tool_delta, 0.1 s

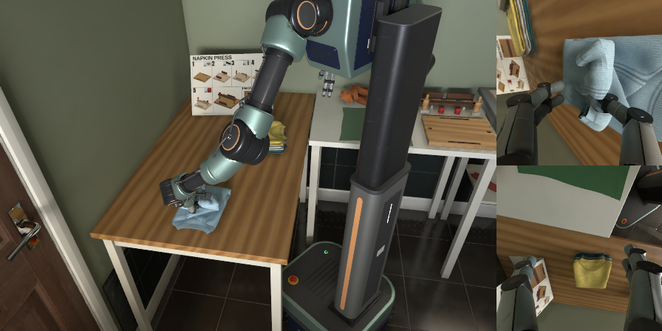R 283 708 1491, -19 98 6, 3 6 -100, 126, tips 0 -75 146, 12 74 147, -12 74 146. L -223 886 1014, 16 69 70, -17 72 -67, 44, tips 0 31 145, 12 -30 146, -12 -30 146. Base. Camera 1740, -3 60 80, 100 5 0

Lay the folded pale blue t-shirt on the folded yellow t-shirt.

R500500500500500500500t500500500i500500500m500500500 L501497500500500500501t500500500i500500500m500499500 B500500500
